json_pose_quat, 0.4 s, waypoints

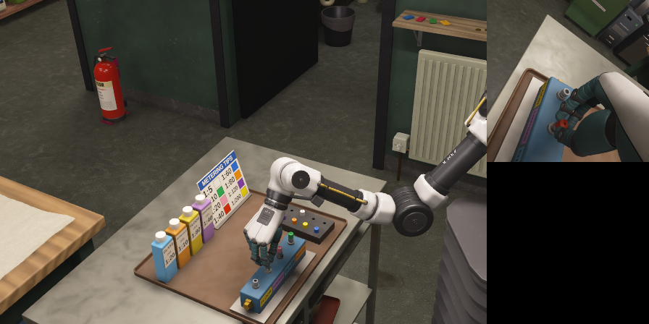R 570 -121 102, 2 3 -100, 66 75 3, 4, tips 16 37 125, 24 58 126, 6 54 125, -10 43 56, -22 42 51. Base. Camera 614 1069 1198, 0 -83 -56, -100 4 -6
{"arm": {"position": [0.570, -0.121, 0.102], "rotation": [0.006, 0.353, 0.936, 0.016], "gripper": 0.004, "thumb": [0.016, 0.037, 0.125], "index": [0.024, 0.058, 0.126], "middle": [0.006, 0.054, 0.125], "ring": [-0.010, 0.043, 0.056], "little": [-0.022, 0.042, 0.051]}, "base": [0.000, 0.000, 0.000]}

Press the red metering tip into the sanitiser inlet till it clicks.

{"arm": {"position": [0.571, -0.121, 0.102], "gripper": 0.019, "thumb": [0.016, 0.028, 0.124], "index": [0.024, 0.066, 0.125], "middle": [0.005, 0.065, 0.125], "ring": [-0.010, 0.042, 0.058], "little": [-0.021, 0.040, 0.054]}}
